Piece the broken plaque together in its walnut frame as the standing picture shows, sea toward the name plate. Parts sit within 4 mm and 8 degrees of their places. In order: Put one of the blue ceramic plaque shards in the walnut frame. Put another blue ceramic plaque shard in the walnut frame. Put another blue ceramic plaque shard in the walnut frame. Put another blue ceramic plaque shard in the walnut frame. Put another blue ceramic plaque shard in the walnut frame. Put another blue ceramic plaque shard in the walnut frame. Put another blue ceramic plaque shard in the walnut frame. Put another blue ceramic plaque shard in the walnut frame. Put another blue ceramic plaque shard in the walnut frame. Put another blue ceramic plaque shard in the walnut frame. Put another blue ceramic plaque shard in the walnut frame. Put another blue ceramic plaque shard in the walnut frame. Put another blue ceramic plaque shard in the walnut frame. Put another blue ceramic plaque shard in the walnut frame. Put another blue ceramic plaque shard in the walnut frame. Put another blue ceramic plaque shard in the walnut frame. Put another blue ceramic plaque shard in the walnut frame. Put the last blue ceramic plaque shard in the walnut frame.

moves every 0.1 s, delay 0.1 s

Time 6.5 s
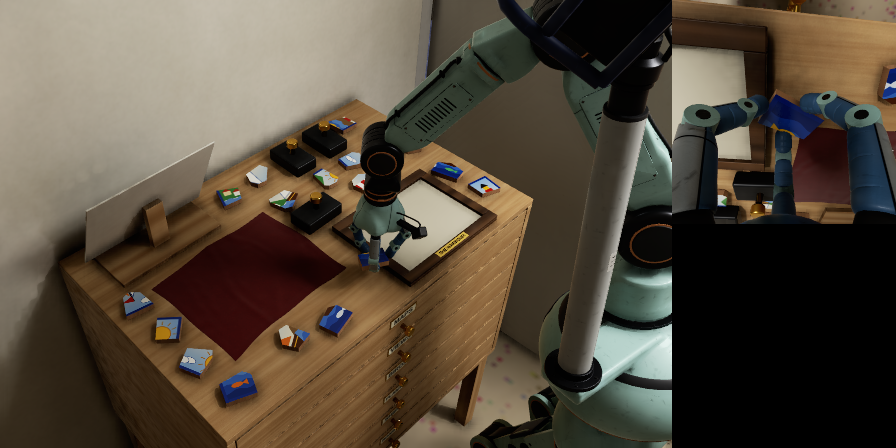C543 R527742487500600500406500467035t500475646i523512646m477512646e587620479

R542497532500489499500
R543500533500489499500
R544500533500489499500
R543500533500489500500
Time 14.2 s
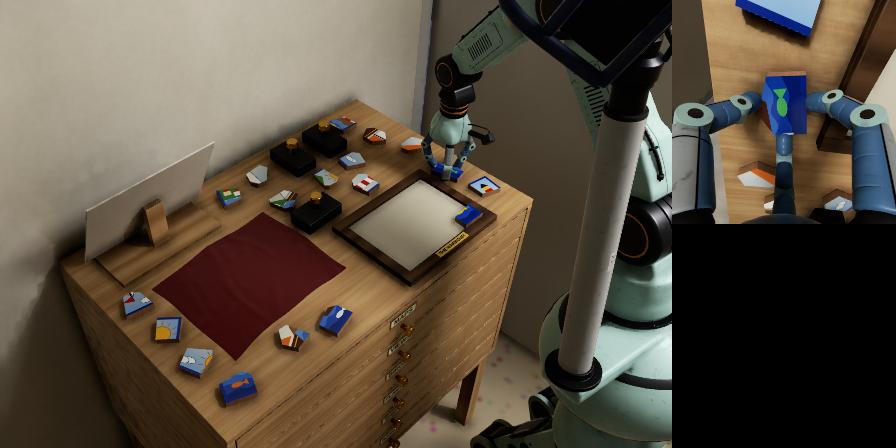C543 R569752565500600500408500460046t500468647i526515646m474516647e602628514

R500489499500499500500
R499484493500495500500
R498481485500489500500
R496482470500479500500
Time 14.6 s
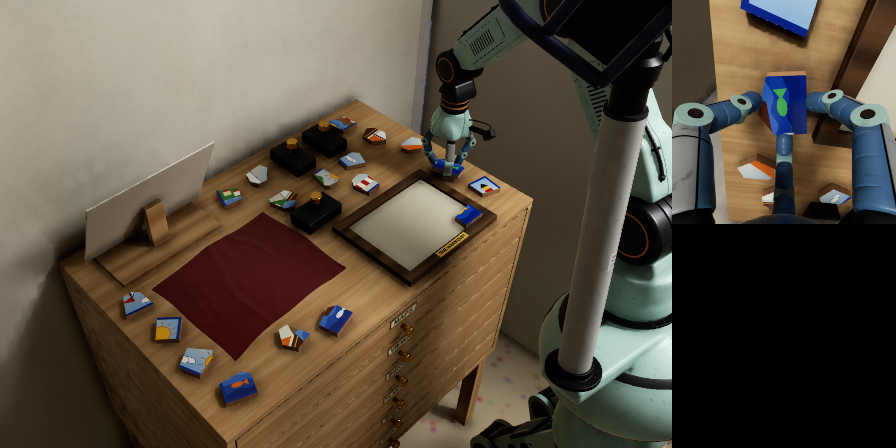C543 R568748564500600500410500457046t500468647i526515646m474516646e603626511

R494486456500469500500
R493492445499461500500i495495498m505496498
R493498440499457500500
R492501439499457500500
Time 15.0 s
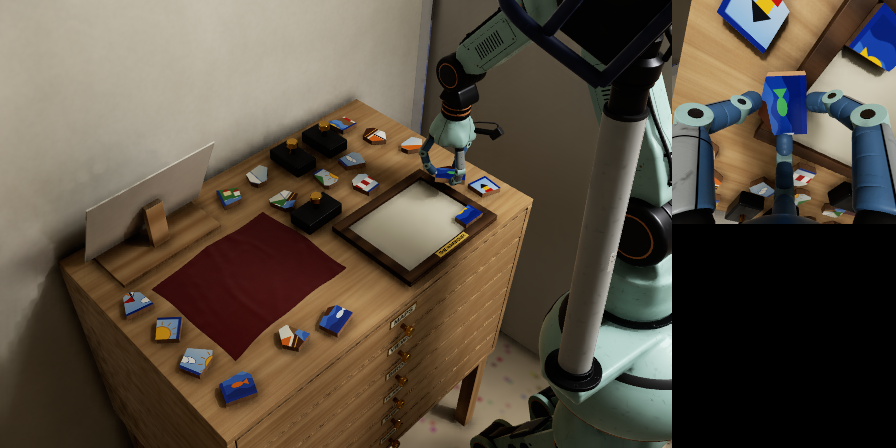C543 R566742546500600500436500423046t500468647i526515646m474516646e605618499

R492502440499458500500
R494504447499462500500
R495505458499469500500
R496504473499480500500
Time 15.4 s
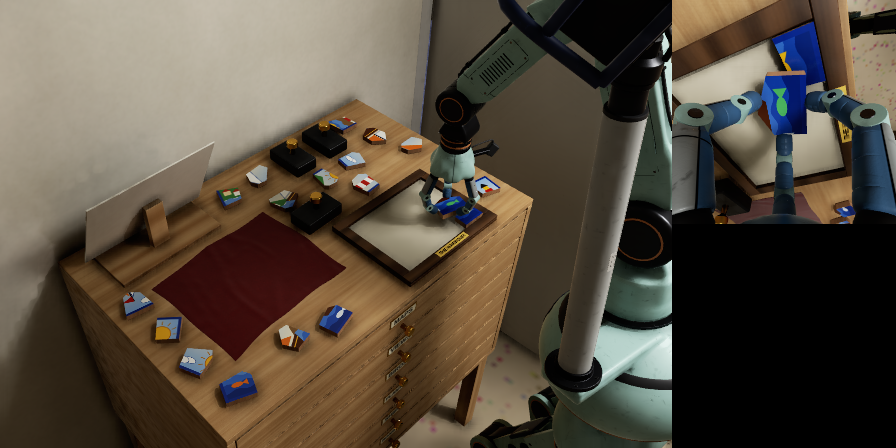C543 R563743521500600501494501400046t500468647i527515646m474515646e607614488

R498503486499490500500
R499502495
hold
R500500500
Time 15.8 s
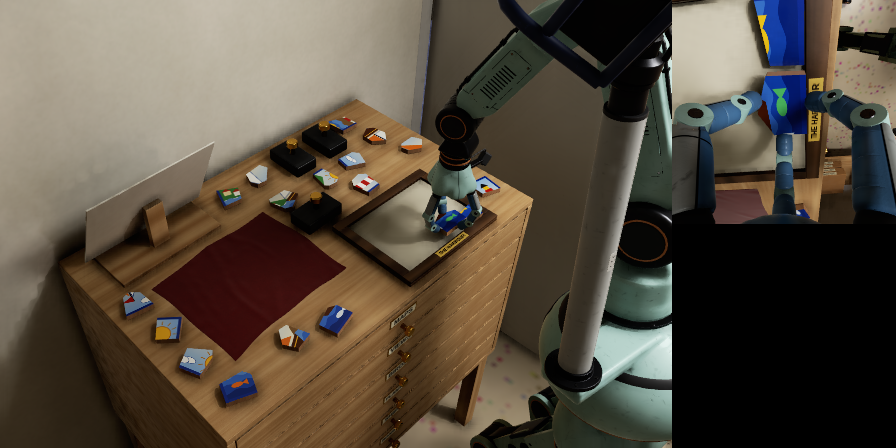C543 R562745513500600500514500401046t500468647i527515646m474515646e606613486

hold
Rt500506498i495496499m504495498
R500502500
R500504500500501500500
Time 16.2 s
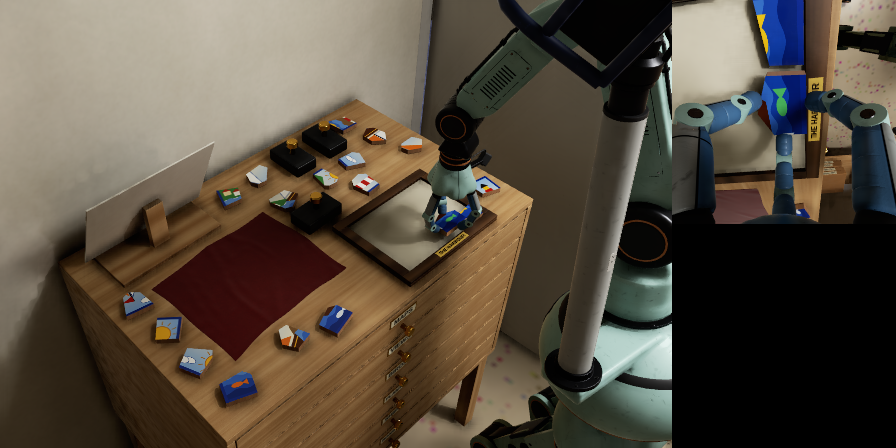C543 R562745513500600500514500401046t500468647i527515646m474515646e606613486

R500506500
R500508500
R500507500
R500505500
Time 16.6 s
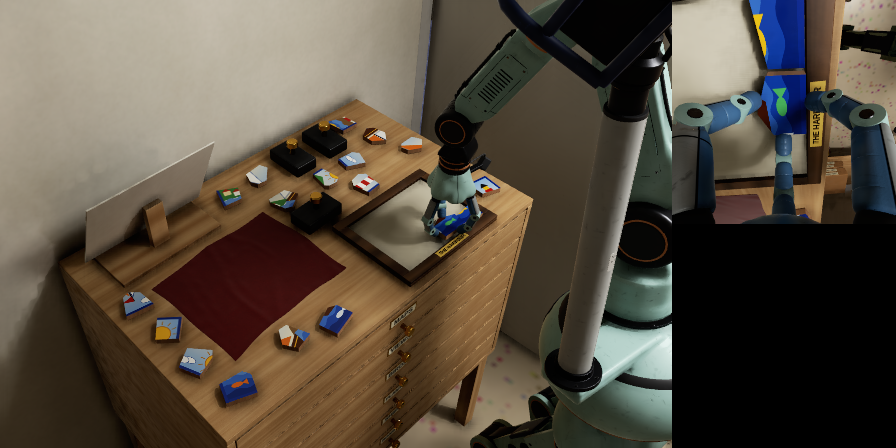C543 R562748513500600500513500401046t500468647i527515647m474515646e604614487

R502503500
R504501501
hold
R500500500t500505499i497496499m504497499
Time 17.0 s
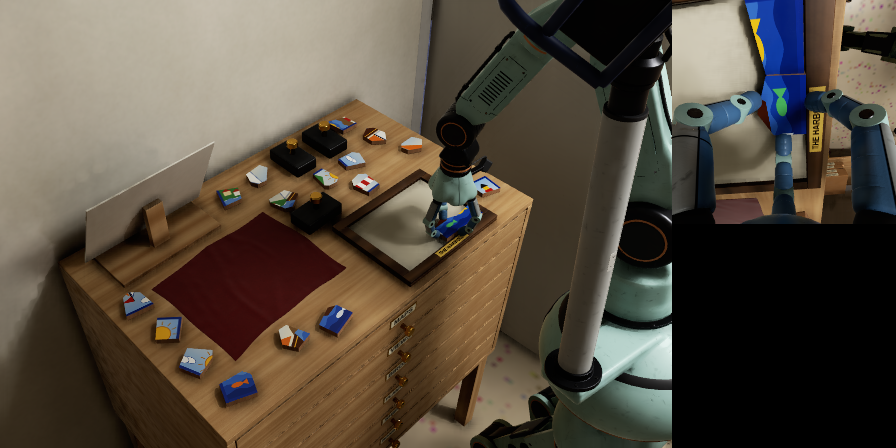C543 R563749513500600500513500401046t500468647i526515647m474515646e604615488

Rt500502500i499499500m501499500
Rt500499500i501501500m499500500
Rt500497500i503502500m497501500
Rt500497500m497502500
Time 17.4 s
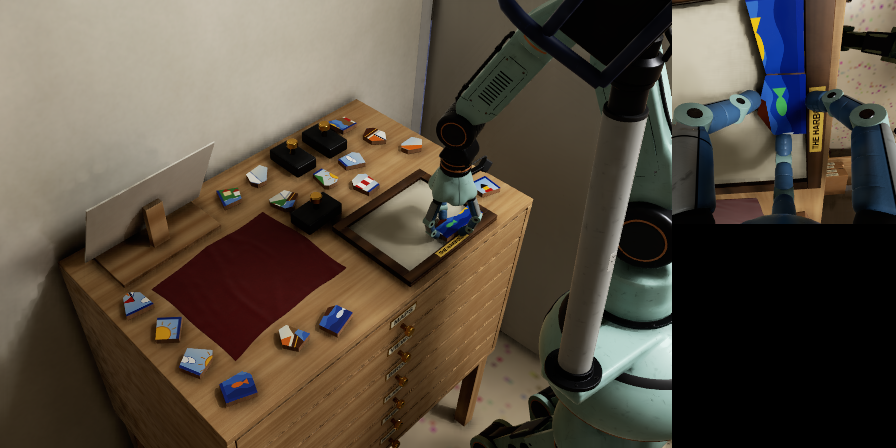C543 R562749513500600500513500401048t500466647i527516647m473515647e604615488

hold
Rm499501500
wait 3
R499497501
R499490502e499489500
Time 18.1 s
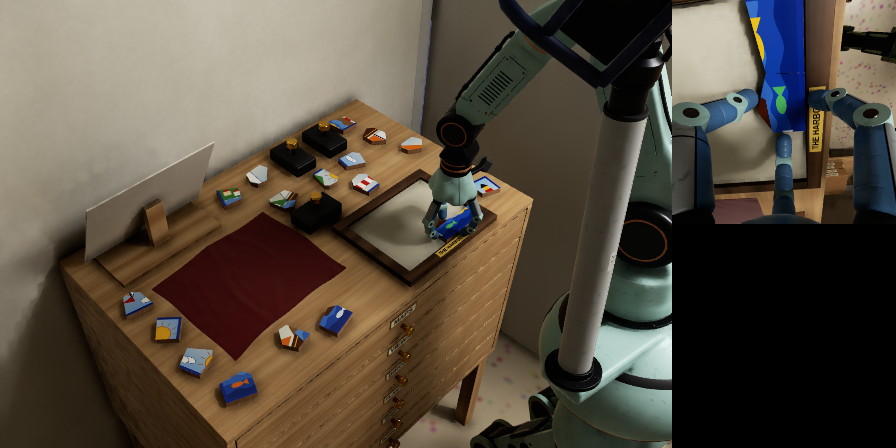C543 R562749513500600500513500401053t500464647i529517647m470517647e604615488

R499483502501500501500i501501500m499501500e496480501
R498482502e494477502
R500491500499500499500i501501500e493485503
R503499497
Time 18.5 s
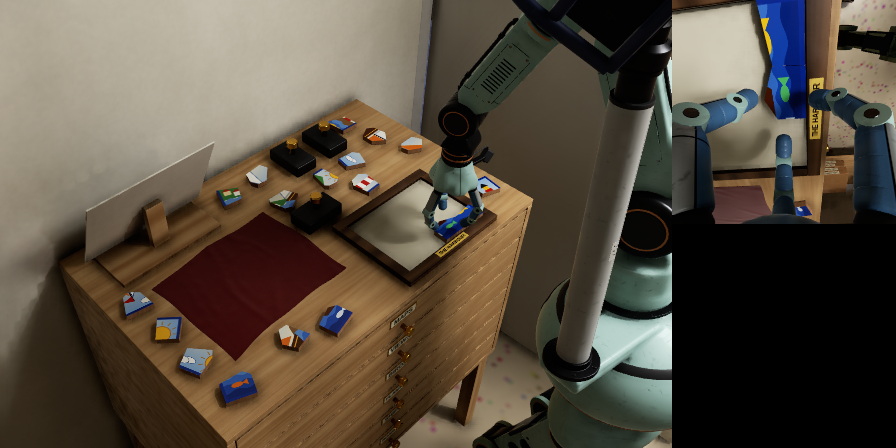C543 R562742514499600501513501401054t500464647i530517647m470517647e603608488

R503501496
hold
hold
hold
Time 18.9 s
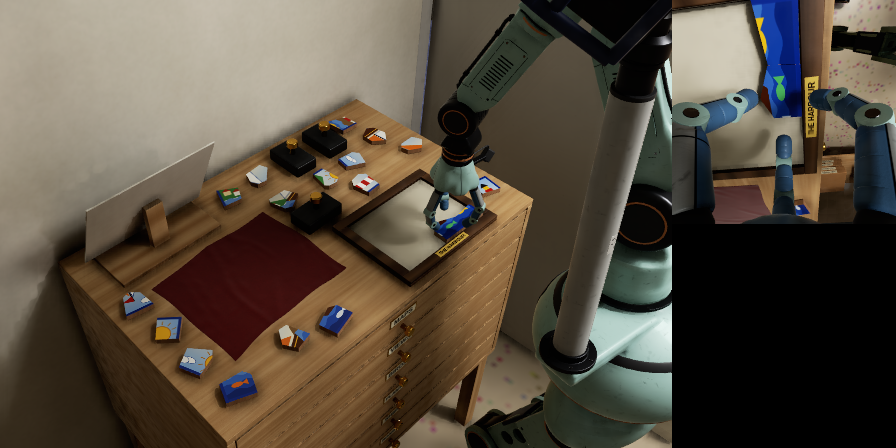C543 R563742513500600500513500401055t500464647i531518647m469518647e602607488

B501501501
B505506507
B511514517
B517522527
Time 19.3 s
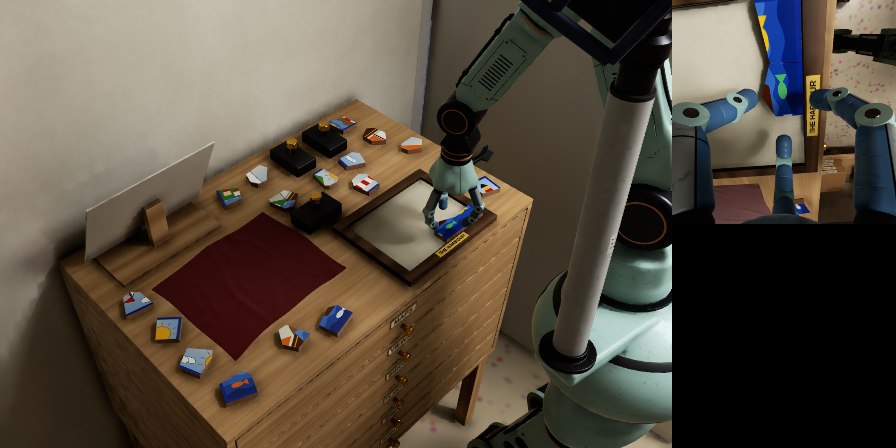C543 R561742513500600500514500401055t500464647i531518647m469518647e601607488

B521528533
B523531536
B522530536
B520526532
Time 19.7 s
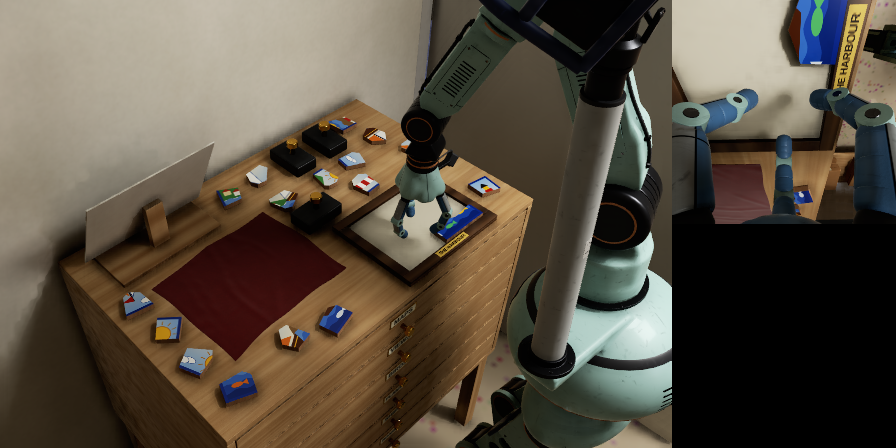C543 R543742506500600500523500403055t500464647i531518647m469518647e585606486

B516520525
B510512515
hold
hold
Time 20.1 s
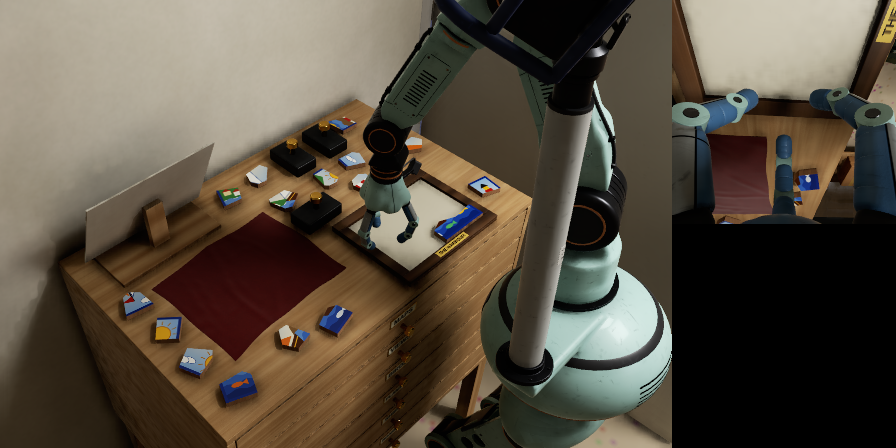C543 R528742500500600500531500405055t500464647i531518647m469518647e572607483

R502497500i501500500 B500500500
R501495501
R502493506500504500500
R508492514500509500500
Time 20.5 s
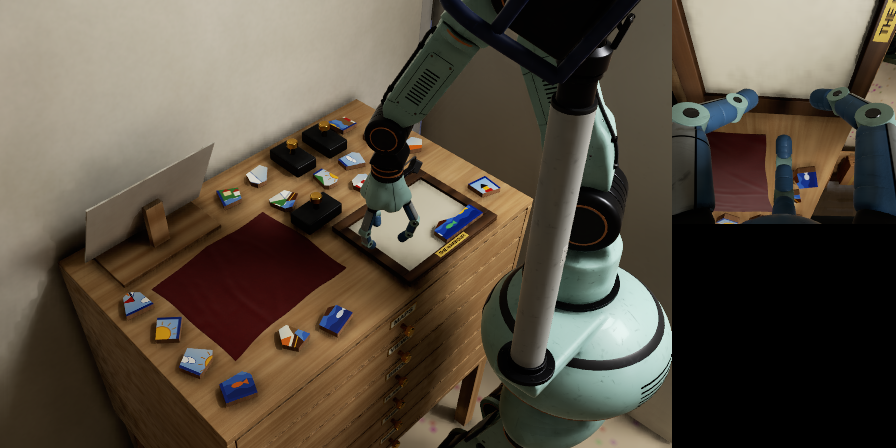C543 R528741500500600500531500405056t500464647i531518647m469518647e573606482

R517492527500516500500
R522494539500523500500
R524497549500528500500
R524499557500532500500
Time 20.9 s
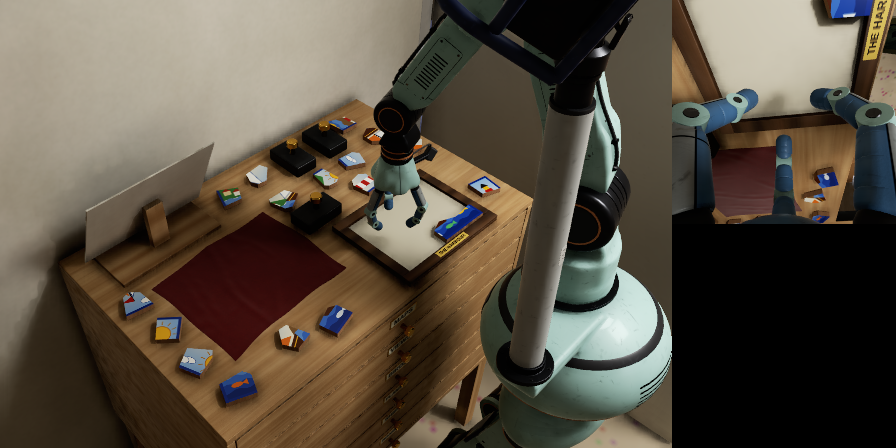C543 R535738511500600500508500400056t500464647i531518647m469518647e578605485

R521500560501533499500
R516501562501533499500
R510501564501534499500m499500500
R505501565501533499500
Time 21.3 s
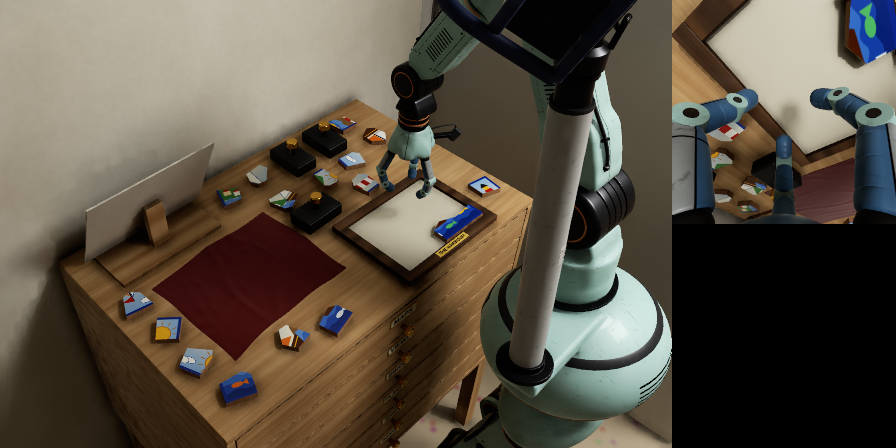C543 R544738536499600499460499408056t500464647i531518647m469518647e579607496

R498501565501533499500
R490501564501533499500
R482500563501534500500
R477500560501533500500
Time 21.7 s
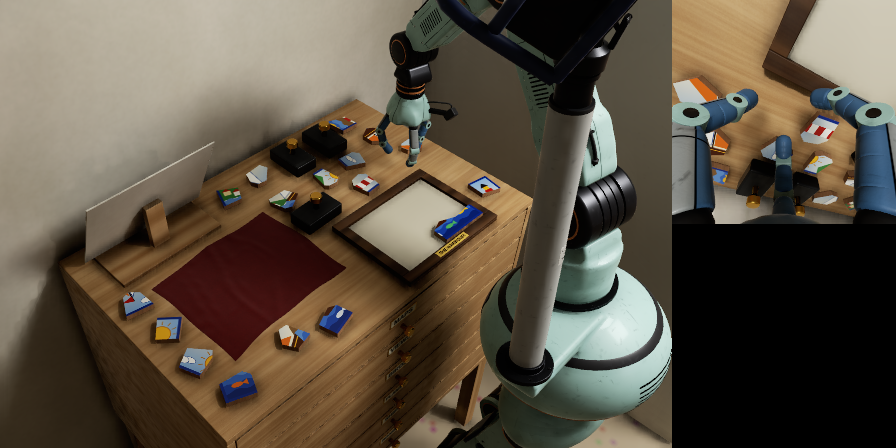C543 R543738565500600499421499439056t500464647i531518647m469518647e576616511

R471501557501533500500
R466502555501533499500
R461505552501533500500
R458510547502532500500
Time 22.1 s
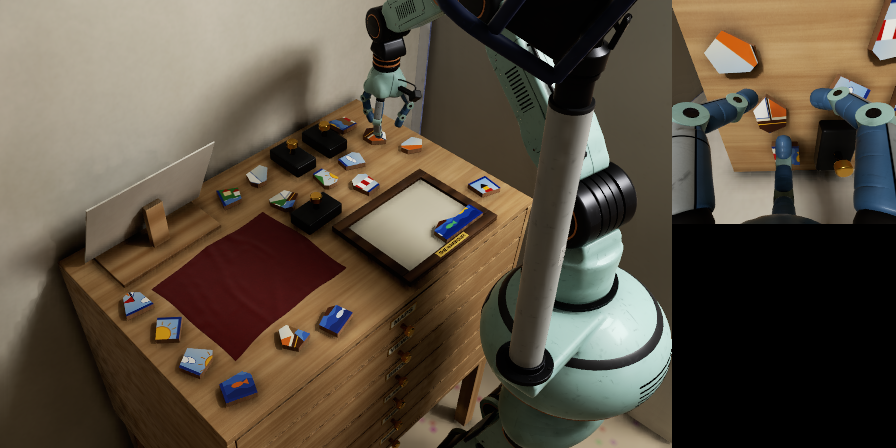C543 R531738590500600499401500485056t500464647i531518647m469518647e569632526

R461514539501528500500
R467517530501522500500
R478516520501515501500
R488512510501508501500
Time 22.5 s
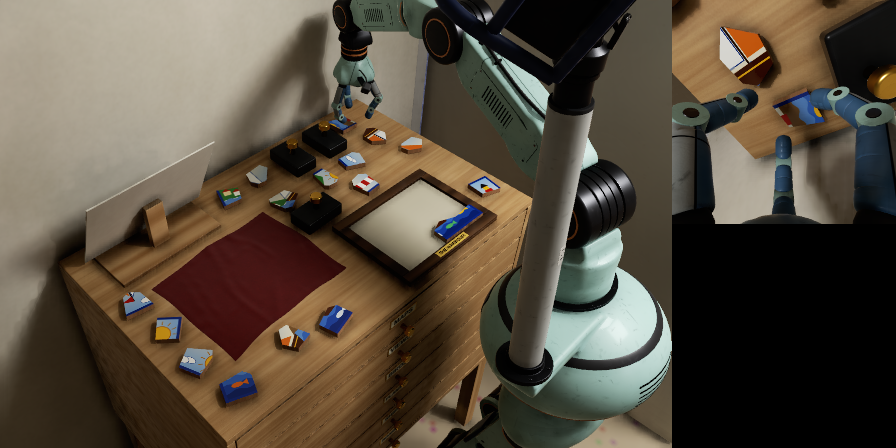C543 R515743607501600499404501527056t500464647i531518647m469518647e559656538

hold
R498502500
R499500500
hold
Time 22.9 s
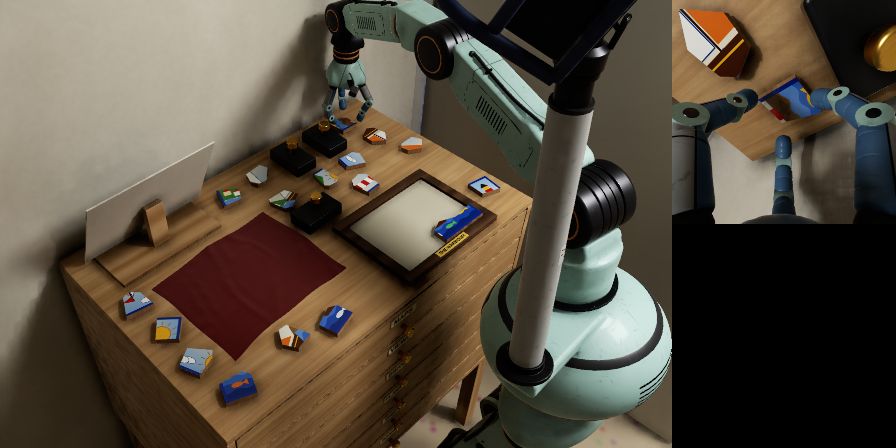C543 R512746610500600500406500534056t500464647i531518647m469518647e558663539

R500500500
R500502501
R500504501
R501506502
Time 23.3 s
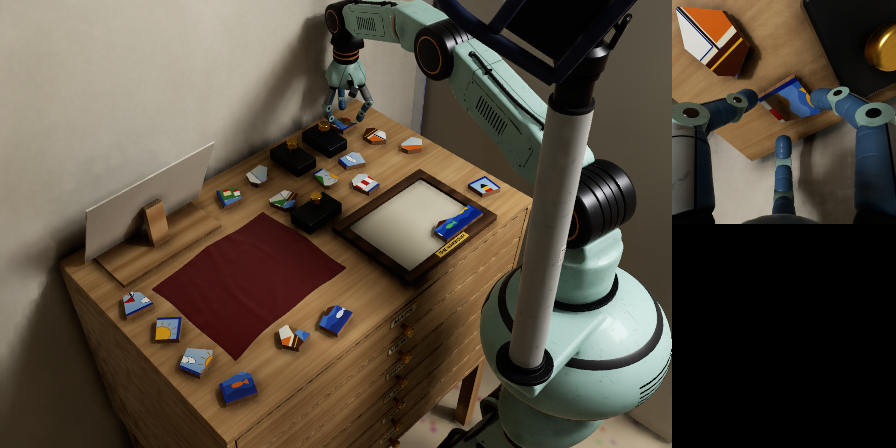C543 R512746610500600500406500534056t500464647i531518647m469518647e558663539

R501506502
R501507501
R500507500
R500505500
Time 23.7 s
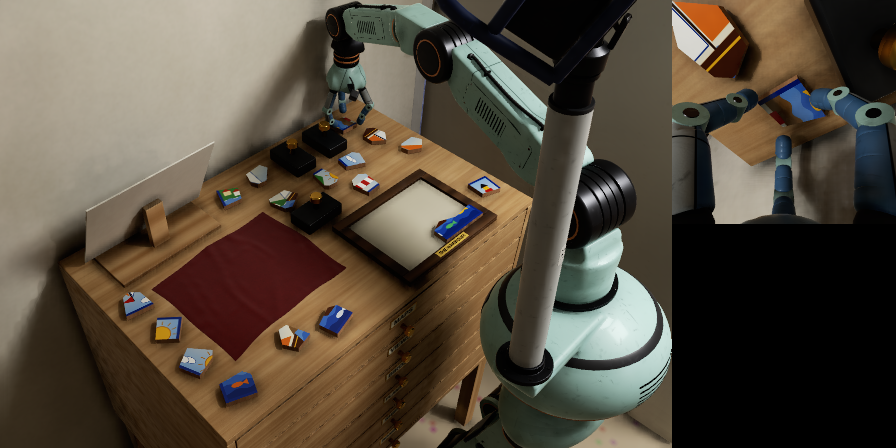C543 R512749611500600500406500534056t500464647i531518647m469518647e558665540

R501502501
R502500502
R503500502
R504500503
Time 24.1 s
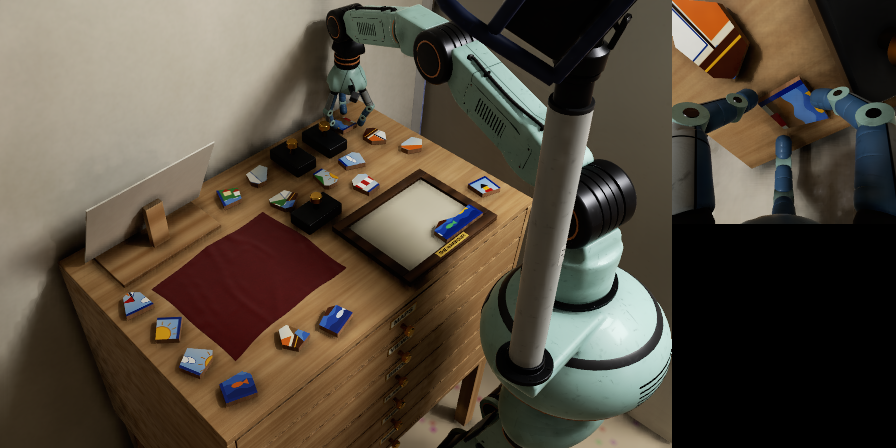C543 R513750611500600500406500534056t500464647i531518647m469518647e558666540

R505499503
R503495502
R500491500
R499493499
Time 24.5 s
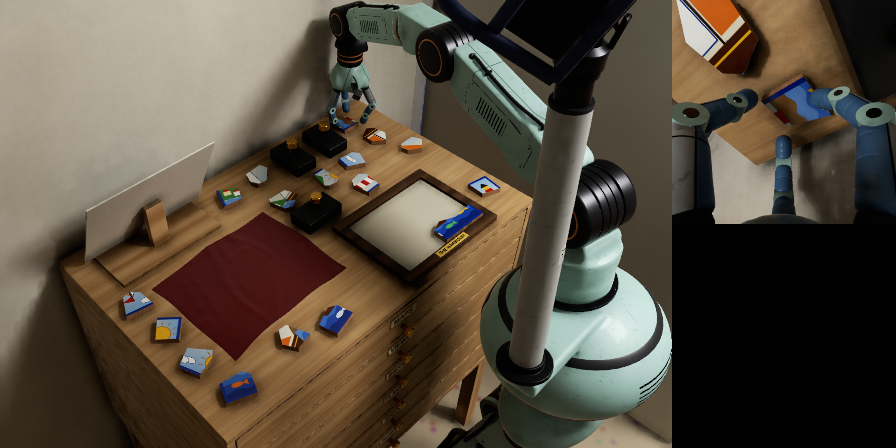C543 R514749612500600500406500534056t500464647i532518647m469518647e559665541

hold
hold
R497503498
R494505496500499500500
R495505496
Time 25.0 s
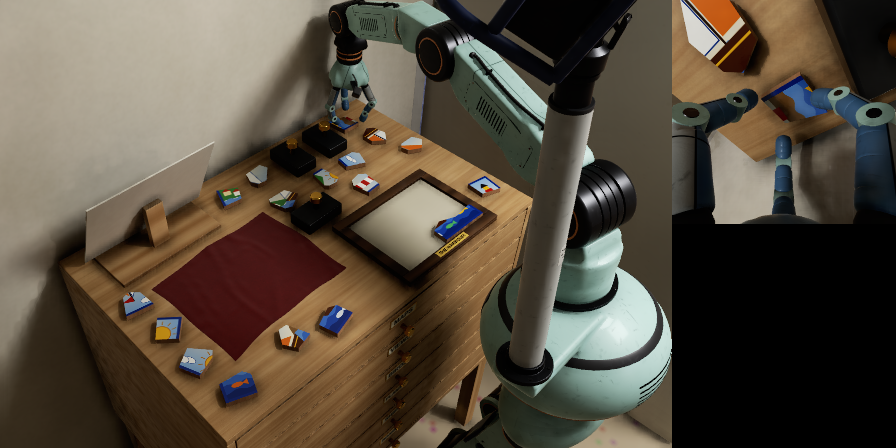C543 R514748612500600500406500534056t500464647i532518647m469518647e558665540

R498504499
R500505500
R500506500
R500506500
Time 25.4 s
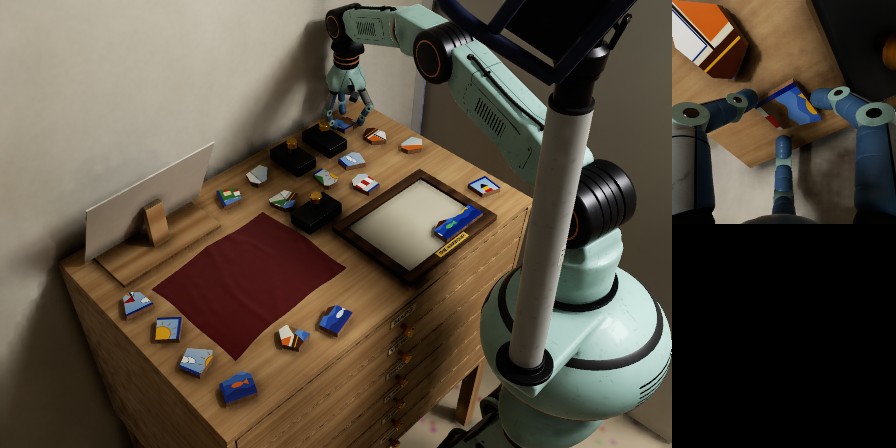C543 R512750611500600500406500533056t500464647i532518647m469518647e558665540

R500505500
hold
hold
Rt500507500i494497500m505497500
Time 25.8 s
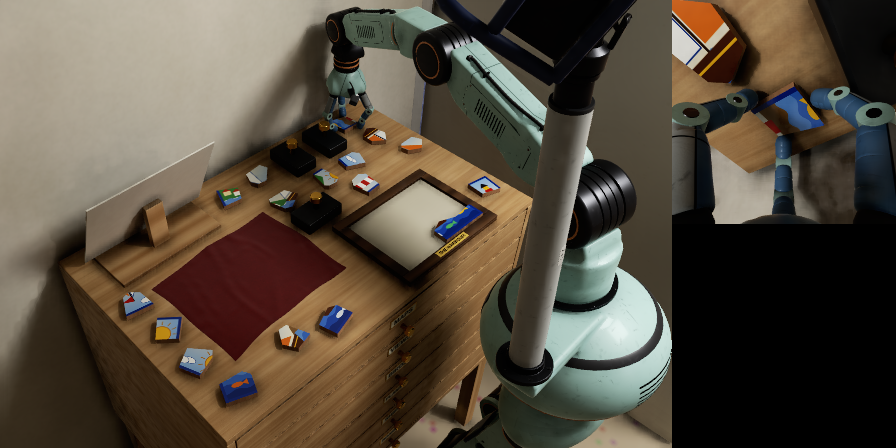C543 R512752611500600500406500533056t500464647i532518647m469518647e558666540

Rt500513500i489494500m511494500
Rt500513500i489494500
Rt500502499i498499499m502499499
Rt500504497i494496497m506496497
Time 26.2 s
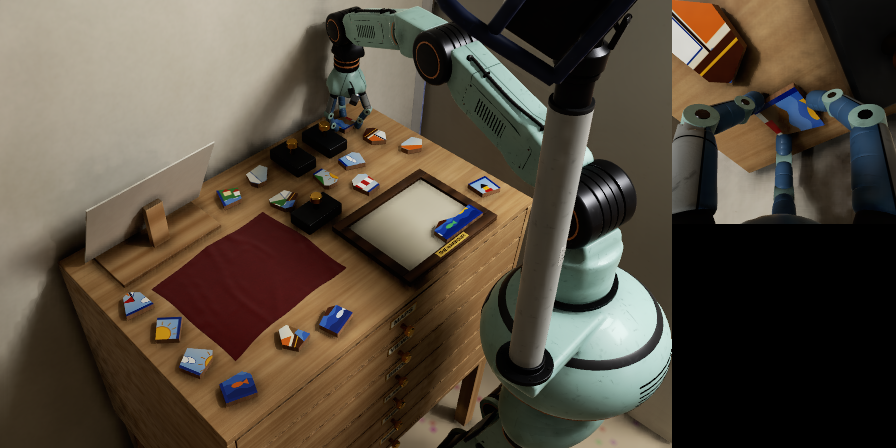C543 R513752611500600500406500533047t500470649i528516648m472516648e558666540

Rt500506497i492495496m508495496
hold
Rt500506498i493497497
hold
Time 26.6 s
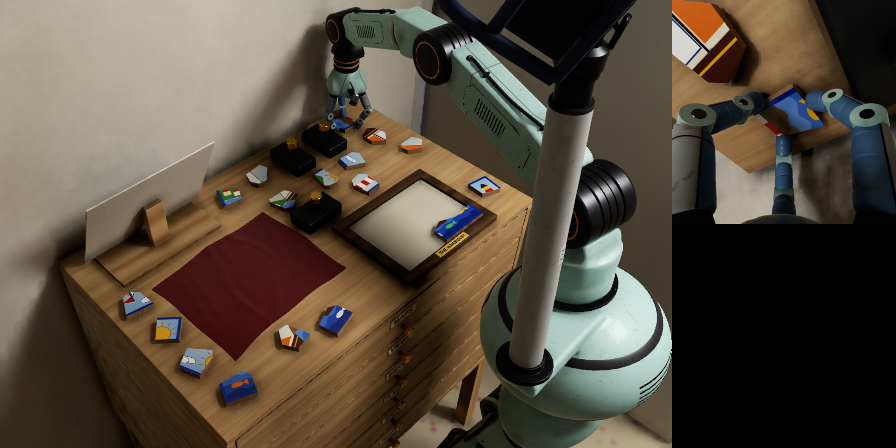C543 R512752611500600500406500533046t500470647i527515647m472516647e558666540

hold
R500495500
R501489499
R504483494500497500500
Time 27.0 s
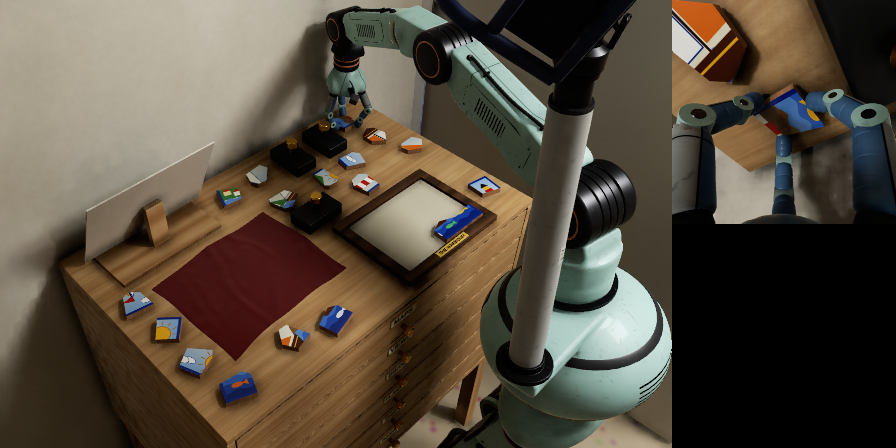C543 R512751611500600500406500533046t500470647i527516646m472516647e558666540

R509480488500492500500
R518482476500486500500
R527486464500479500500
R533491455500474500500
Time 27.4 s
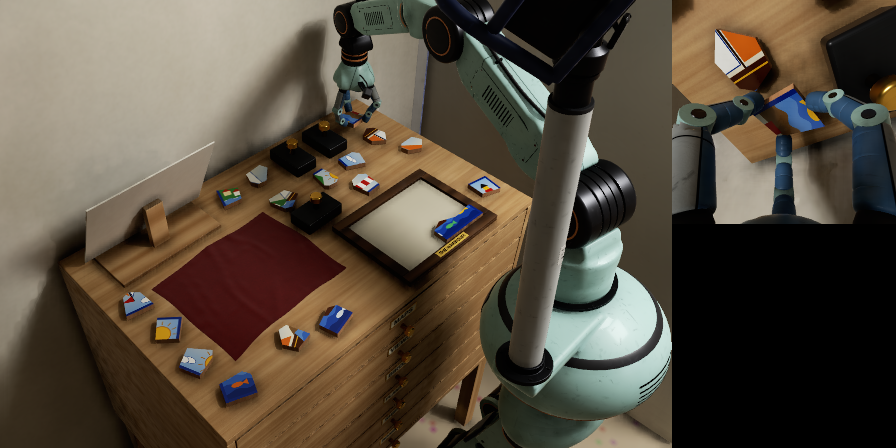C543 R518743603500600500401500517046t500470647i527516646m472516647e560652536

R536497451499471500500
R538499449499470499500
R539499448499470499500
R539499447499470499500
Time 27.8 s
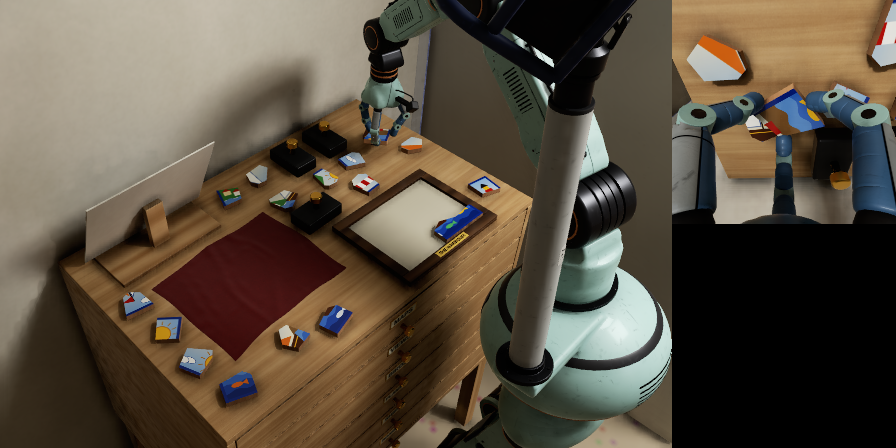C543 R534742582499600501404500474046t500470647i527516646m472516647e569629524

R538500448499470499500
R538500448499469500500
R537500449499470500500
R537501449499470499500
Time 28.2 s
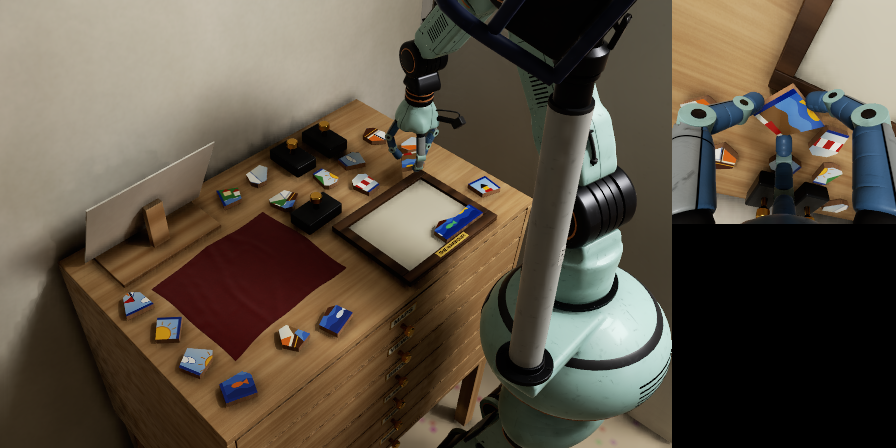C543 R551742559499600501425500433046t500470647i527516646m472516647e578615510

R536502451499471499500
R532503456499475499500
R526504465499479499500
R517504477499486499500
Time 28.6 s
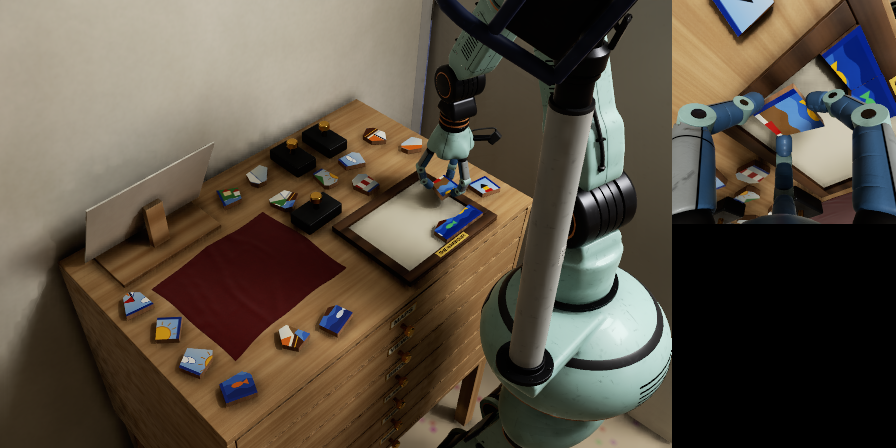C543 R566743538500600501458501409046t500470647i527516646m472516647e585607499

R508503489499493500500
R503502496i493498498m507494497
R501501499
hold
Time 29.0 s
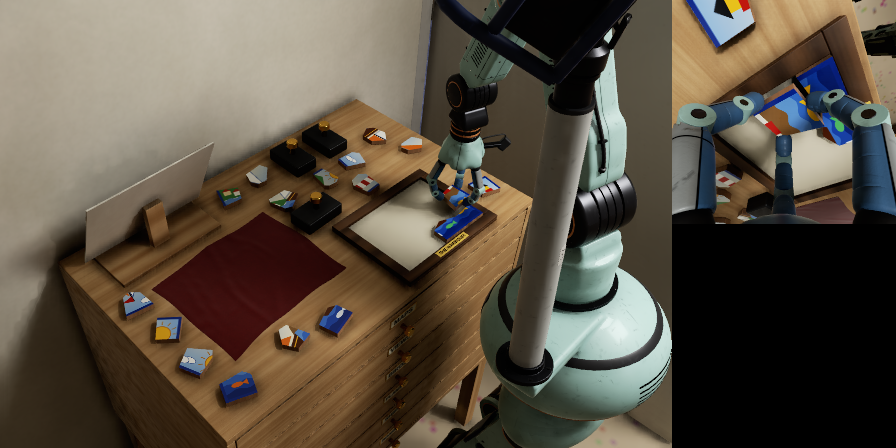C543 R569744534500600500467500405046t500470647i527516646m472516647e587606496

hold
R500502501500499500500
R501505501500497500500
R501507501
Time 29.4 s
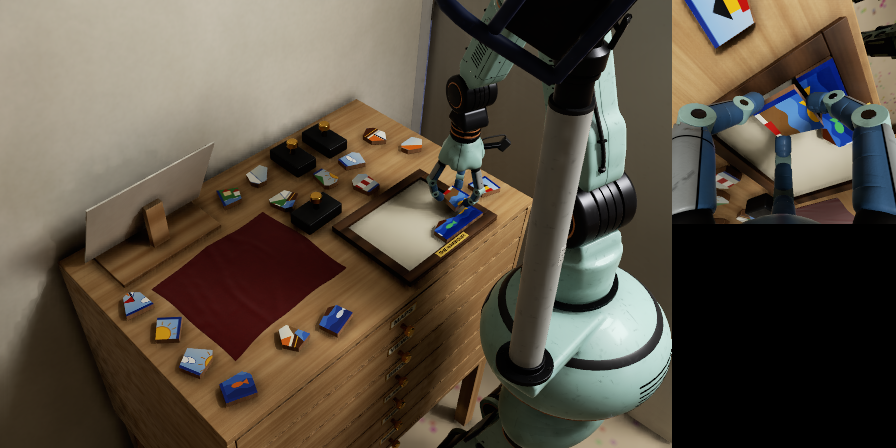C543 R569745534500600500469500405047t500470647i526517646m471516646e587606497

R500507500
R500504497
R500501496i494496499m508496497
hold
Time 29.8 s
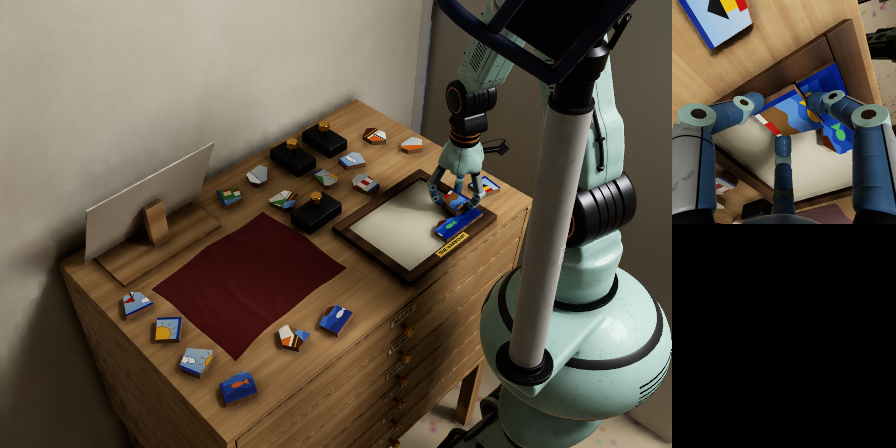C543 R569747533500600500470500405047t500470647i526516646m471516646e586607499

Rt500504498i496497499m506497498
Rt500501500i498499500m502499500
Rt500499500i501501499m499500500
Rt500497500i502502499m497501500
